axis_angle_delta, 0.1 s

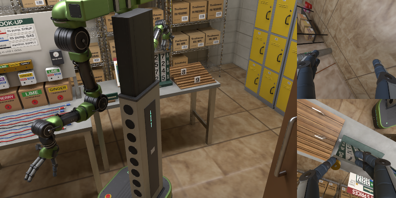R 134 -850 1089, 0 0 -100, 23 97 0, 45, tips 0 -35 146, 12 28 147, -12 28 146. L 84 561 920, 2 59 -81, -1 -81 -59, 126, tips 0 75 145, 12 -74 147, -12 -74 147. Base. Camera -789 987 1760, 46 -74 -49, -86 -50 -6

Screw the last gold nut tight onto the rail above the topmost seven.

right position: 2.0 1.2 -0.1; rotation: 0.98 0.01 0.20 0.3; gripper: 3.9; thumb: 0.0 0.7 -0.1; index: 0.0 0.0 0.0; middle: 0.0 -0.1 0.0
left position: 0.1 0.0 0.0; rotation: -0.03 1.00 -0.03 0.1
base: 0.0 0.0 0.0
